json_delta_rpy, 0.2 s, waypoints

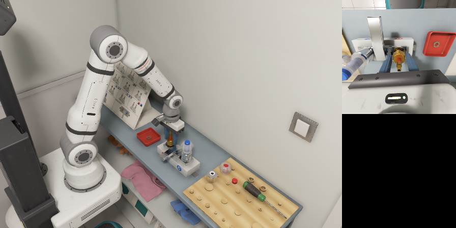R 444 -84 943, 0 0 -100, -5 100 0, 40. Base. Camera -249 -807 1873, 54 57 -62, 74 -68 2

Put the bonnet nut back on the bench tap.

{"arm": {"position": {"x": 0.3, "y": 0.0, "z": 0.0}, "rotation": {"roll": 0.1, "pitch": 0.2, "yaw": 27.8}, "grip": 0.40}, "base": {"forward": 0.2, "left": 0.0, "turn_left": 0.0}}
